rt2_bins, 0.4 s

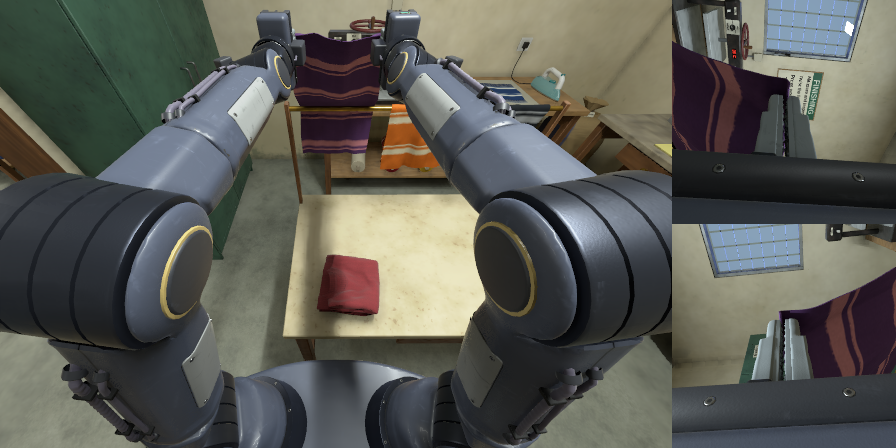R 668 -102 1452, 100 7 0, 0 0 -100, 2. L 668 94 1451, 100 -7 0, 0 0 100, 2. Base. Head 0 50. Camera 50 0 1599, 64 0 -77, 0 -100 0

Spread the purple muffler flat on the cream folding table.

0 115 128 172 128 127 127 254 115 128 172 130 128 130 255 128 128 128 128 128
